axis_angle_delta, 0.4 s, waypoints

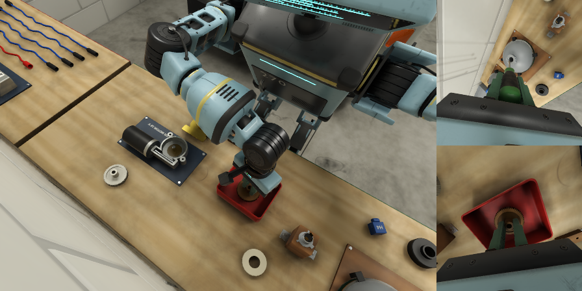R 463 78 885, 1 -1 -100, -26 -96 1, 17. L 489 407 1142, 43 20 -88, -83 -28 -48, 29. Base. Camera 729 137 1494, -45 -28 -85, -57 82 3

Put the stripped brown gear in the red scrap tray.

right position: 0.0 0.0 -0.4; rotation: -0.11 -0.98 0.18 0.1; gripper: 3.5
left position: 0.0 0.0 0.0; gripper: 0.0
base: 0.0 0.0 0.0
